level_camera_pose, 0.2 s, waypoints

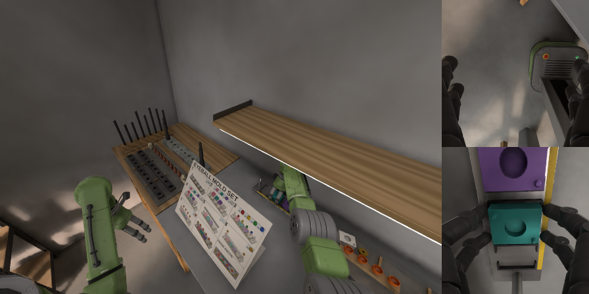R 308 710 516, -1 100 0, -72 0 -70, 63, tips 18 -39 147, 18 39 147, -18 39 147, -18 -39 147. L -354 607 276, 0 100 0, 100 0 -7, 126, tips 18 74 147, 18 -74 147, -18 -74 147, -18 74 147. Base. Camera 744, 0 59 80, 100 0 0
R577677379499600500428500430063t500500500i500500500m500500500r500500500 L412652319500600500600500493126t500500500i500500500m500500500r500500500 B500500500

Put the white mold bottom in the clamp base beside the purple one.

R577674379499600500428500430063
